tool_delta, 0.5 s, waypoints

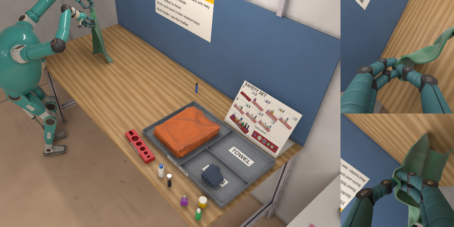R -567 1100 2159, 59 68 43, -81 53 27, 0, tips 0 -6 143, 12 7 145, -12 7 145. L -603 1038 2322, 66 75 10, -37 43 -82, 0, tips 0 5 143, 12 -9 146, -12 0 143. Base. Camera 1488, -1 68 74, 100 1 0

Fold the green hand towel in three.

R488484462501504481500t500515492i500488494m500487494 L499501480501503523500t500484491i500518492m500506496 B500500500
